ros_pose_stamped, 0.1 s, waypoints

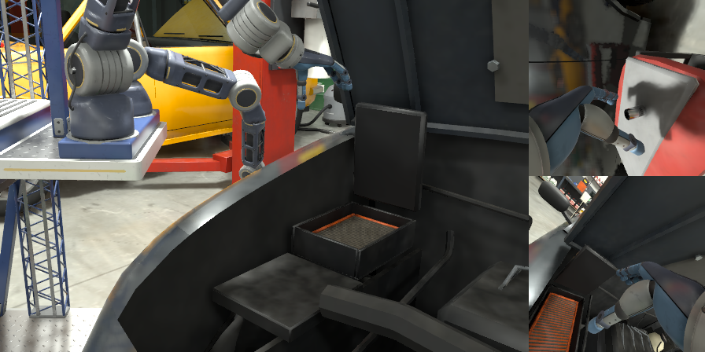R 684 -291 1028, 31 24 -92, 85 36 38, 81, tips 13 -10 103, 18 89 104, 3 90 105, -11 90 102. L 702 375 495, 40 40 -82, -65 76 5, 81, tips 12 8 104, 20 -88 105, 6 -87 106, -8 -33 54. Camera 516 -1355 1182, 5 95 -29, 100 -4 3
right_pose: {position: {x: 0.6839, y: -0.2908, z: 1.0277}, orientation: {x: 0.535, y: 0.821, z: 0.188, w: 0.068}}
right_gripper: {position: 0.0806}
right_thumb: {thumb_x: 0.0125, thumb_y: -0.0104, thumb_z: 0.1033}
right_index: {index_x: 0.0178, index_y: 0.0890, index_z: 0.1043}
right_middle: {middle_x: 0.0033, middle_y: 0.0896, middle_z: 0.1053}
right_ring: {ring_x: -0.0106, ring_y: 0.0899, ring_z: 0.1022}
left_pose: {position: {x: 0.7018, y: 0.3753, z: 0.4945}, orientation: {x: -0.323, y: 0.898, z: 0.126, w: 0.271}}
left_gripper: {position: 0.0806}
left_thumb: {thumb_x: 0.0122, thumb_y: 0.0078, thumb_z: 0.1040}
left_index: {index_x: 0.0199, index_y: -0.0882, index_z: 0.1046}
left_middle: {middle_x: 0.0056, middle_y: -0.0873, middle_z: 0.1055}
left_ring: {ring_x: -0.0085, ring_y: -0.0335, ring_z: 0.0542}

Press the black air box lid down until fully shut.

right_pose: {position: {x: 0.7361, y: -0.2703, z: 1.0051}, orientation: {x: 0.455, y: 0.837, z: 0.281, w: 0.112}}
left_pose: {position: {x: 0.7022, y: 0.3746, z: 0.5376}, orientation: {x: -0.323, y: 0.898, z: 0.126, w: 0.271}}
left_thumb: {thumb_x: 0.0123, thumb_y: 0.0099, thumb_z: 0.1038}
left_index: {index_x: 0.0197, index_y: -0.0890, index_z: 0.1043}
left_middle: {middle_x: 0.0055, middle_y: -0.0893, middle_z: 0.1051}
left_ring: {ring_x: -0.0085, ring_y: -0.0336, ring_z: 0.0544}
